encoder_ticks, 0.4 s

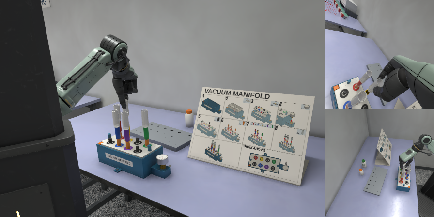R joints 75 -3 127 28 -92 -37, 296 -357 248, 6 -3 -100, 87 -48 7, 8, tips 20 37 149, 22 75 150, 8 54 75, -14 52 67. Torso joints 806. Base. Camera -722 -107 545, 88 -35 -31, -39 -92 -6
2896,2008,3491,2366,1002,1632,8,20,37,149,22,75,150,8,54,75,-14,52,67,806,0,0,2048

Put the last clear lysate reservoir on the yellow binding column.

2894,2011,3481,2361,998,1626,0,22,55,144,24,58,145,8,54,75,-14,52,67,806,0,0,2048
